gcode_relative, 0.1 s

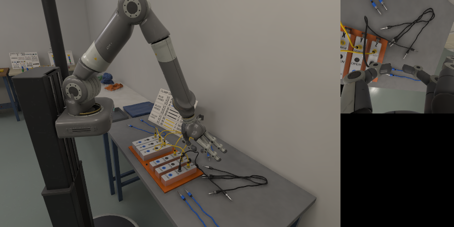R 573 -94 1069, 32 -3 -95, 59 -77 23, 24, tips 0 -25 158, 30 123 159, 0 22 160, -30 124 157. Base. Camera 286 -844 1619, 17 90 -41, 99 -17 3

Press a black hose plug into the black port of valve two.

G91 G1 X14.2 Y-7.7 Z2.8 A-3.0 B2.5 C4.4 S24.3
